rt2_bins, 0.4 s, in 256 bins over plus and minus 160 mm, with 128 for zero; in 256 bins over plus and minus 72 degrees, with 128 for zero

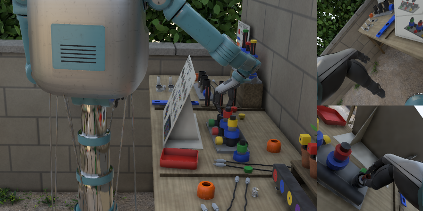R 269 -492 90, 0 0 -100, -15 99 0, 10, tips 15 32 124, 21 60 126, 4 54 125. L 282 -35 94, 0 0 -100, -100 0 0, 96, tips 15 12 123, 21 -106 124, 4 -106 125. Base. Camera -1522 -420 670, 95 11 -31, 12 -99 2

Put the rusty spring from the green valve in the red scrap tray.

0 116 131 159 128 128 112 255 128 128 128 128 128 128 128 128 128 128 128 128 128 128 128 0 128 128 128 128 128 128 128 128 128 128 128 128
